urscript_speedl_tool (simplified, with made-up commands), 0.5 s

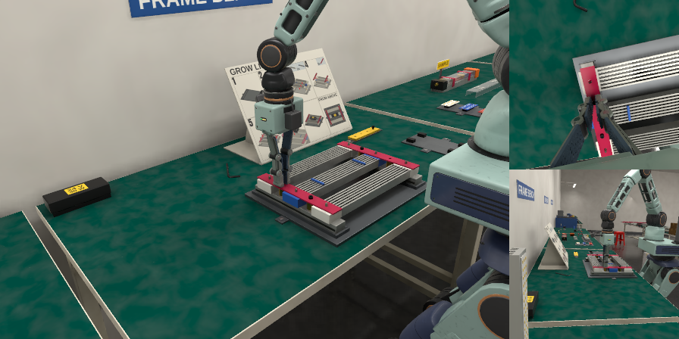R 42 423 847, 1 100 -1, 73 0 68, 8. Base. Camera 1302, -2 43 90, 100 5 0

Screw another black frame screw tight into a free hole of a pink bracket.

speedl(in_tool([-0.002, -0.001, 0.001, 0.00, -0.01, 1.95]), a=5)
rq_move(255)
set_base([0.000, 0.000, 0.000])
